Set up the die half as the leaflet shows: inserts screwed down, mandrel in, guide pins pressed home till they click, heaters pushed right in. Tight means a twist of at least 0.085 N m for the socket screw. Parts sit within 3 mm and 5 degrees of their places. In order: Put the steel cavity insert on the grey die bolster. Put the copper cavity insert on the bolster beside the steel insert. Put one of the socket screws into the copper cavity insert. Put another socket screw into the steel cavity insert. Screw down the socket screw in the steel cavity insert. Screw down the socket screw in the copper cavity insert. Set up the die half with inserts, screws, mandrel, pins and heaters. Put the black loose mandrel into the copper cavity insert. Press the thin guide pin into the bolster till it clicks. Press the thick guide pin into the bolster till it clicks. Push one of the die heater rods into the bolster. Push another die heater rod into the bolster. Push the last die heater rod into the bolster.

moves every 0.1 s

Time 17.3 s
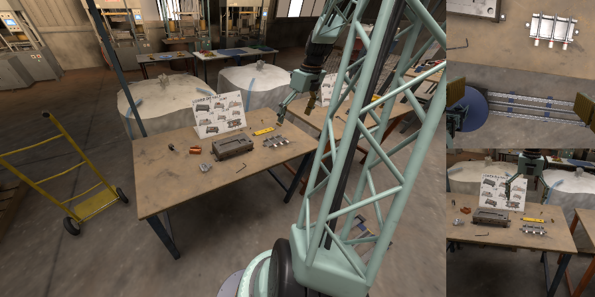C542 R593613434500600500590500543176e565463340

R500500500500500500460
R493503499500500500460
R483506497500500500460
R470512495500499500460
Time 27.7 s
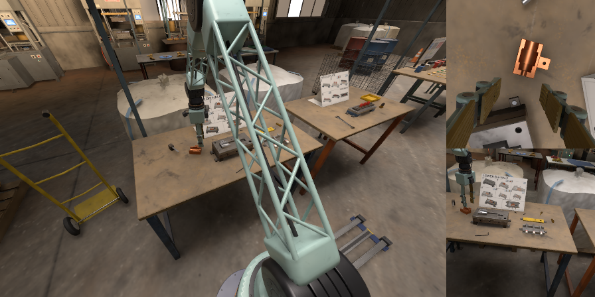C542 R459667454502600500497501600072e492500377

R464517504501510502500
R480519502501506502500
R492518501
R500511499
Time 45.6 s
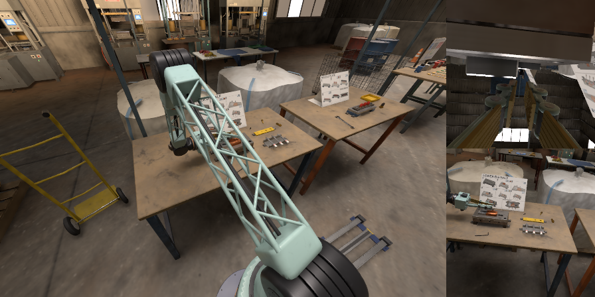C542 R507662463586515549451495587016e458541387

R505488515483515501500
R517496527478518503500
R524502532476518506500
R528506534475516510500
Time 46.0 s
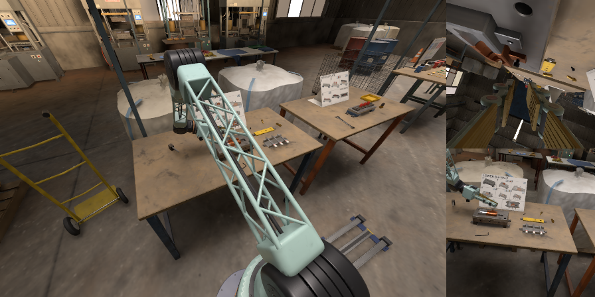C542 R513661473593531518474523594025e467541392

R529507535475513513500
R529506534477509516500
R528506535479507519500
R529507535481504521500
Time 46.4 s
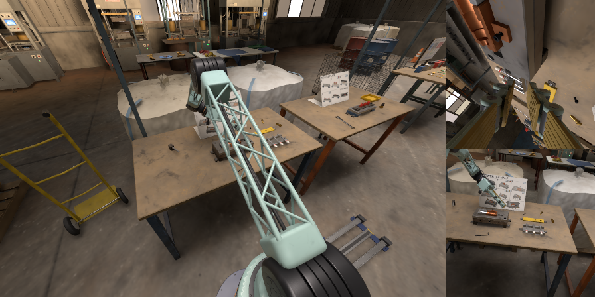C542 R524663488584553489479549585025e485550404

R529507536483501523500
R528507534486499525500
R528507535489497527500
R529507535492494528500
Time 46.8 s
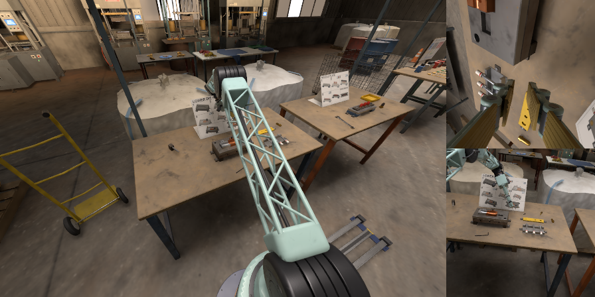C542 R535666502560576476460556573025e505559414

R528506535495492528500
R528506536499490528500
R528508536502488528500
R528506536506486527500
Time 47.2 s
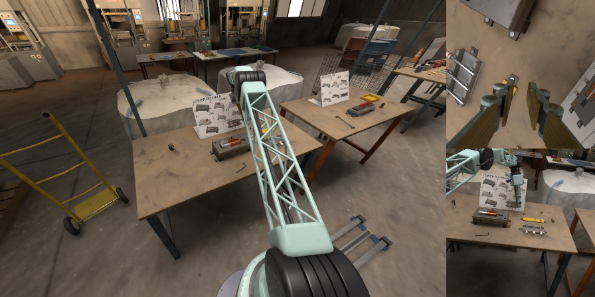C542 R546669516531593479431537563025e526565419

R527506536509485526500
R526509535512484524500
R524515532513485521500
R517522523511490514500
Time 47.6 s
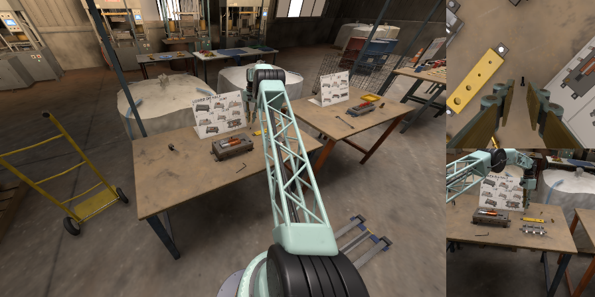C542 R556674529505600494413507549025e546563419

R510527513508495508500
R503527506505497504500
R502519502
R500511501
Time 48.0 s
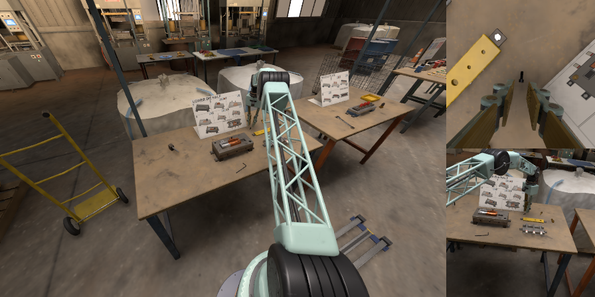C542 R558683531500600499411500545025e551565419

hold
hold
hold
R501507501501498500496
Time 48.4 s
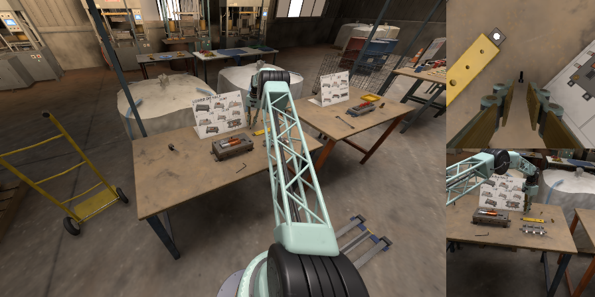C542 R557684531500600500411500545025e551565419

R501512502501495500500
R501515502
R500512501500498500500
R500507500
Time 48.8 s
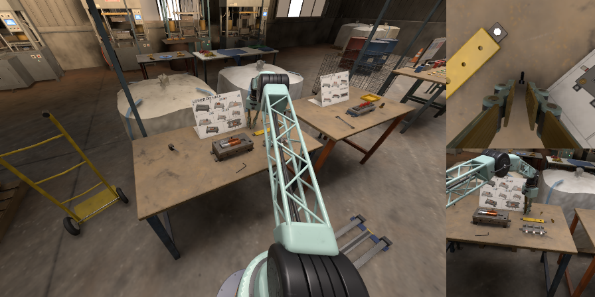C542 R558689532500600500409500541020e551568420

R500504500
hold
R500501500500500500480
hold
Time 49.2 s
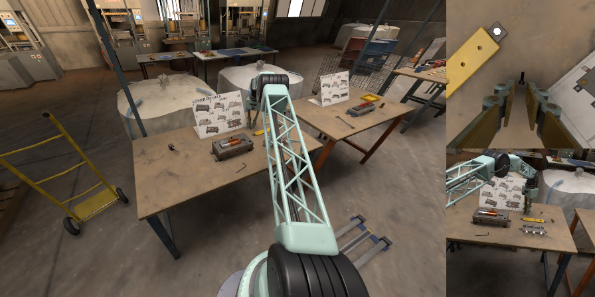C542 R558689532500600500409500541018e551568420

hold
hold
hold
hold
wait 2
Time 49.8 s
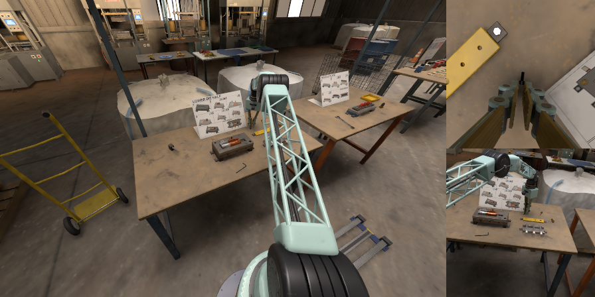C542 R558690532500600500409500541008e551568420

R500489499
R498477498499501499500
R492465490496504496500
R484465482492508491500
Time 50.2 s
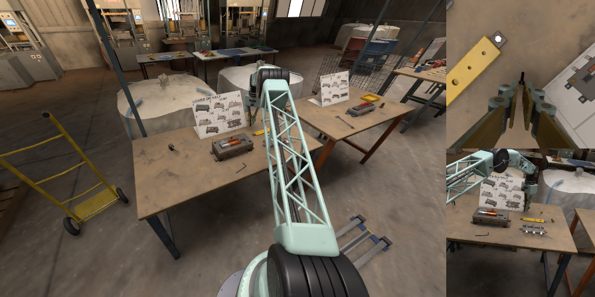C542 R556680529502600498411503545008e549562418

R475470471489512485500
R469479463487515480500
R465485459488516475500
R465486459491516473500
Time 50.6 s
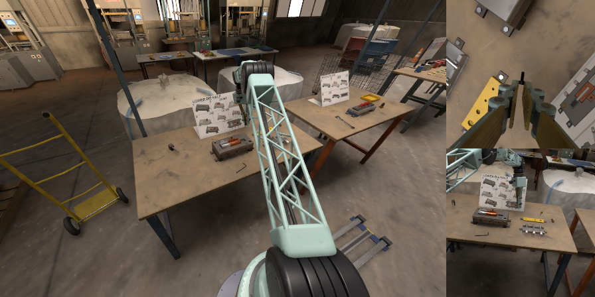C542 R543671514526595483427531560008e532556417

R465485459495515471500
R466486459498513470500
R465485460502511470500
R465485461505509470500
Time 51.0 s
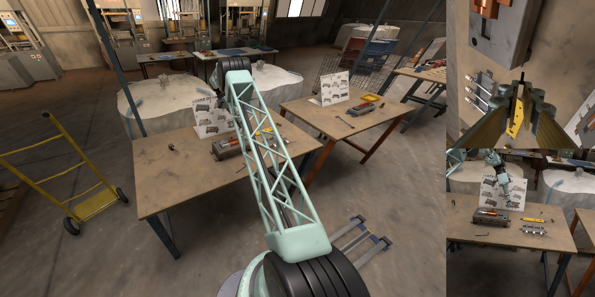C542 R529664498557579478456553573008e509552412

R465485460509507470500
R465485460513505470500
R464484460517503472500
R464485461520500474500
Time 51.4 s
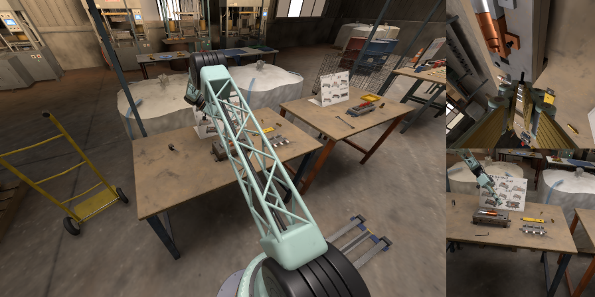C542 R515658481583555489480546586008e485545402

R465485461522498475500
R464485461524495478500
R465487463525493481500
R468489465525491484500
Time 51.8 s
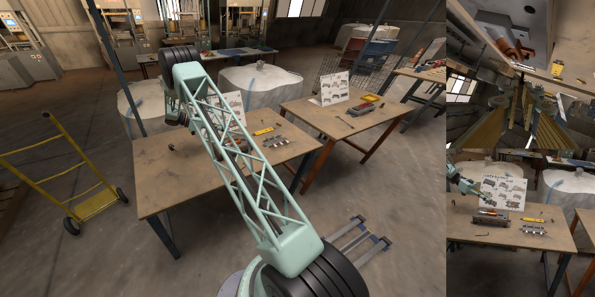C542 R501652465595529514480518596008e464539389

R474499473521492489500
R482509480515495493500
R489518489509498496500
R495522495505499498500
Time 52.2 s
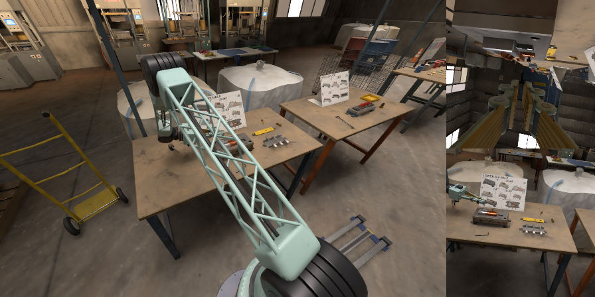C542 R494656458595516526473500596008e452542383

R498523498
R499519500500500500500
R500511500
hold
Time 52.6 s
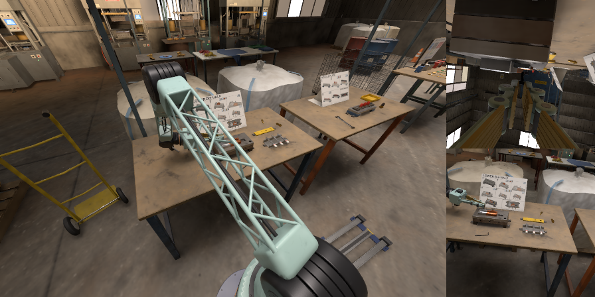C542 R494663458595515526473500596008e450550385

hold
hold
hold
R500502500501500500500
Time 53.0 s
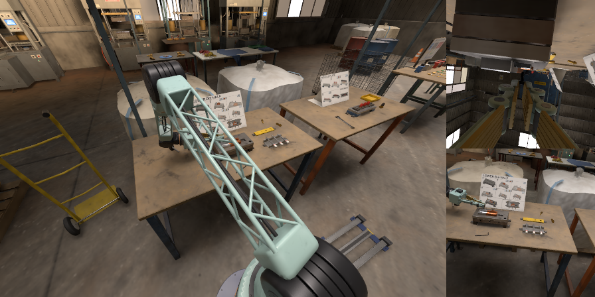C542 R494663458595516527473500596008e450549385

R501504499503500500500
R501504499
R500504500
R499504500
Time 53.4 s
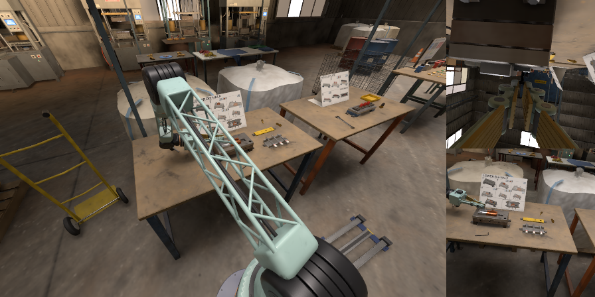C542 R494665457595515527473497596008e450551385

R500504500
R500503500
R500503500
R500502500
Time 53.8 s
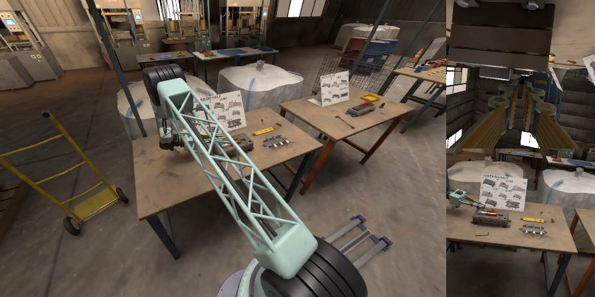C542 R494666457595515527473497596008e450552385

hold
hold
R500501500500500500510
R500501500500500500507
hold
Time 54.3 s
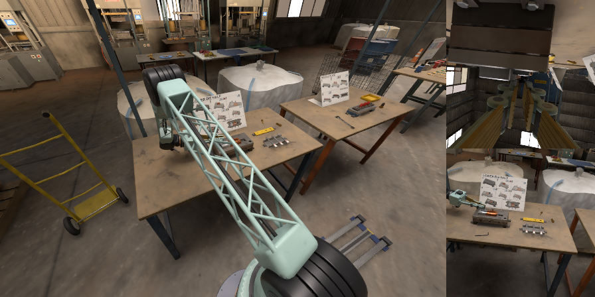C542 R494666457595515527473497596015e450552385

hold
hold
hold
R493493498499501502500
R487485496499504504503
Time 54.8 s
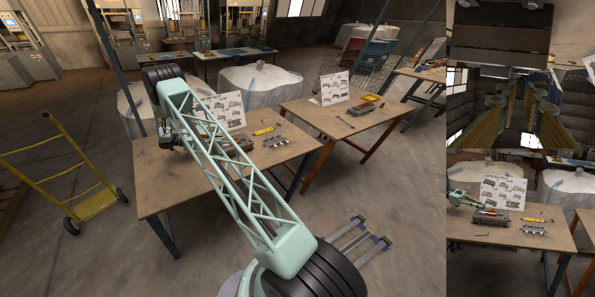C542 R492664457595516526474498596016e449551385

R489484496497510512503
R497491500494516521503
R504495503494519528500
R504497503495520531500
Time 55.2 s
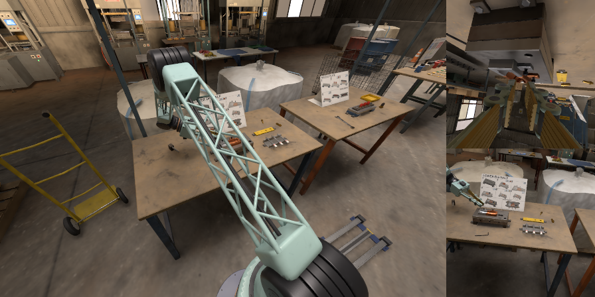C542 R491661457589545504495500600019e457539385

R505498503498520532500
R505498504501520532500
R505498504504520532500
R505497503506520533500
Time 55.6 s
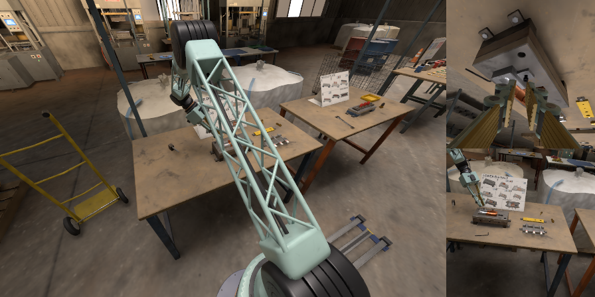C542 R492660458562577485523501597019e478523387

R505497503509521533500
R505496504511521531500
R504497505513520530500
R505497505515520528500
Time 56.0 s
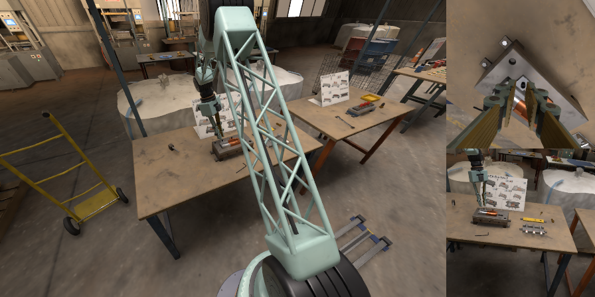C542 R494660459522597488549500587019e500505384

R505499504514518523500
R504504503512514518500
R502510502507509511500
R502513500
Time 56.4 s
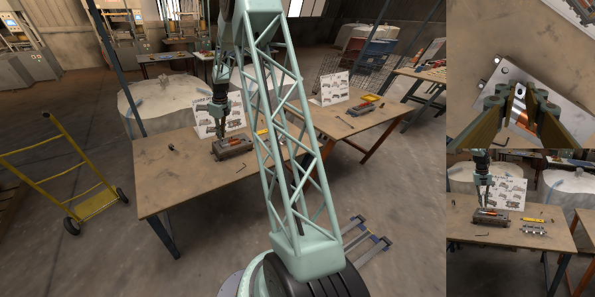C542 R495662461501600499563500578019e513495379

R501510500501501502500
R500505500
hold
hold
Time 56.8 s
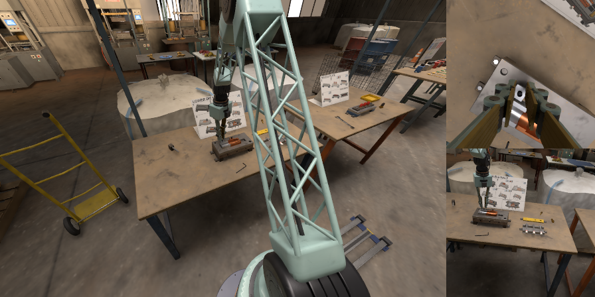C542 R495664460500600500563500577019e514495379

hold
hold
R500502500
R501505500
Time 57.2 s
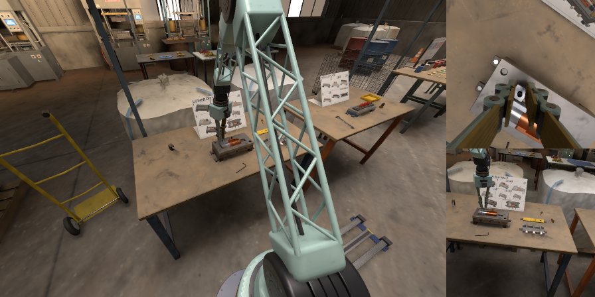C542 R495664460500600500563500577019e514495380

R500505500
R500503500
R500501500
R500501500500500500481
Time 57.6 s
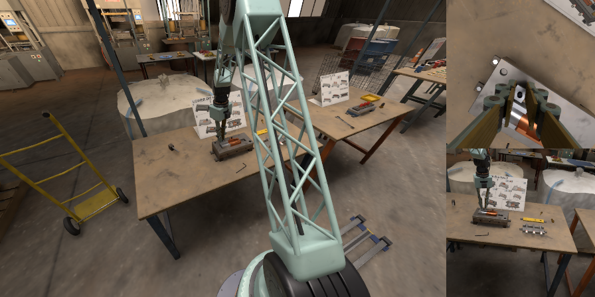C542 R495666460500600500563500577019e514496380

hold
R500500500500503500500
R501499501500518500500
R502499502500533500500
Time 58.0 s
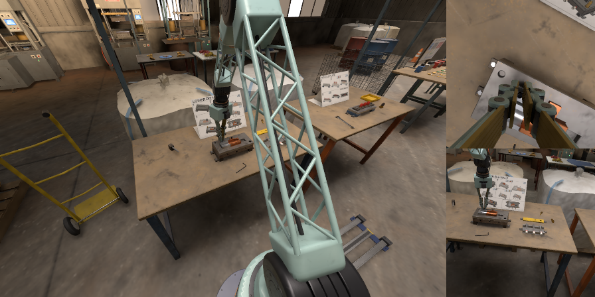C542 R496666460500600500575500566008e514496381

R503499502500541500500
R504499502500542500500
R504499501500542500500
R504499501500541500510
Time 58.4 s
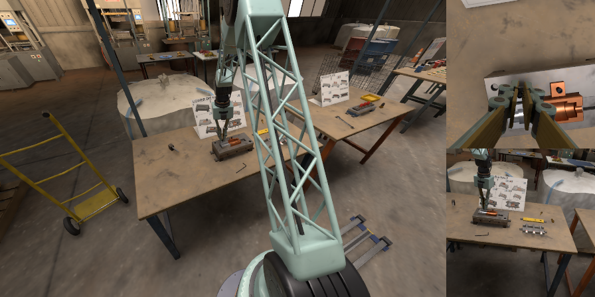C542 R497666461499600500599501510008e515497381

R503499500500529499506
R501499500500512499500
R499500500500489499500
R497501500500470500500
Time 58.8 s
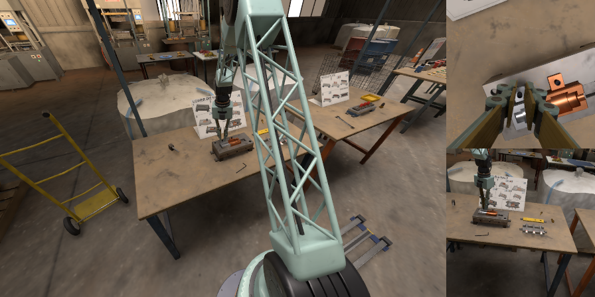C542 R497666461500600500600500504015e515496381

R496500499500459500500
R496500499500457500500
R496500498500457500500
R497500498500458500500
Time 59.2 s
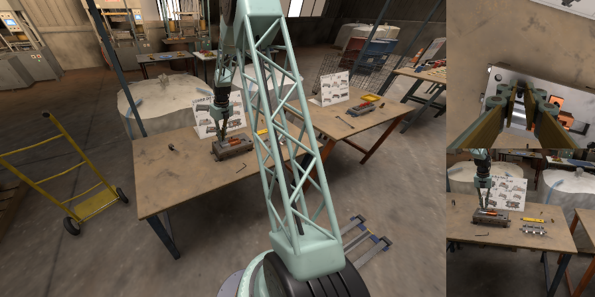C542 R496666461500600500579500562015e514496381

R497500498500465500486
R498500498500475500500
R500501499500495500500
R502500501500521500500
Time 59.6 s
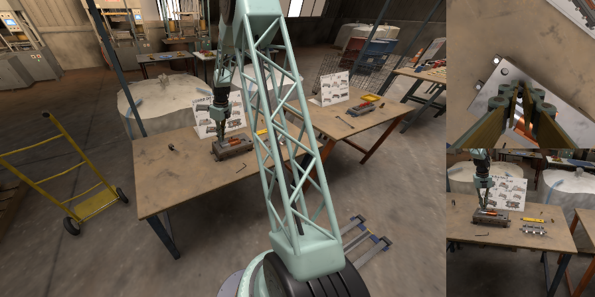C542 R495666460500600500562500578009e514496380

R503500502500538500500
R504500502500543500500
R504500502500543500500
R504500501500543500500
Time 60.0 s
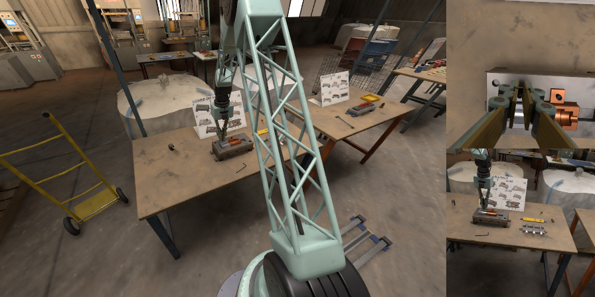C542 R497666461499600500596501527008e515497381

R504500500500543500510
R503500500500531499506
R502500500500514499500
R499500500500491500500
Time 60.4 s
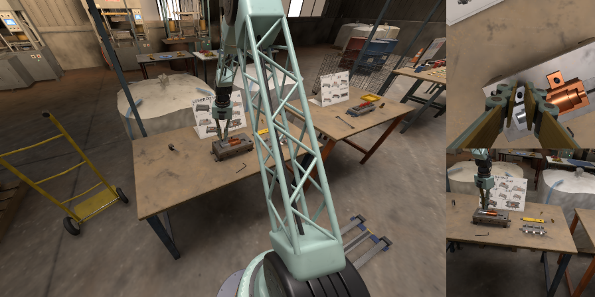C542 R498666461500600500600500492015e515496381

R497500500500471500500
R496500500500459500500
R496500499500457500500
R497500498500457500500
